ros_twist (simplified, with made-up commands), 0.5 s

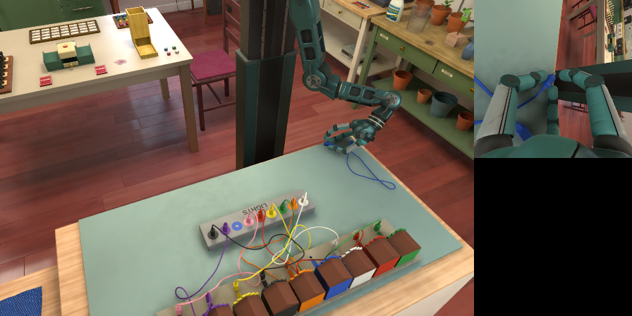R 304 64 880, -45 -70 -55, -88 24 42, 24, tips 0 -20 152, 18 10 152, -18 10 152. Base. Camera 1037 -615 1708, -66 28 -70, 39 92 0

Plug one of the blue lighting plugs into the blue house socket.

twist: {linear: {x: 0.000, y: 0.000, z: 0.000}, angular: {x: 0.00, y: 0.00, z: 0.00}}
gripper: {position: 0.010}
thumb: {thumb_x: 0.000, thumb_y: 0.014, thumb_z: 0.000}
index: {index_x: -0.013, index_y: -0.006, index_z: 0.000}
middle: {middle_x: 0.012, middle_y: -0.007, middle_z: 0.000}
cmd_vel: {linear: {x: 0.000, y: 0.000}, angular: {z: 0.000}}
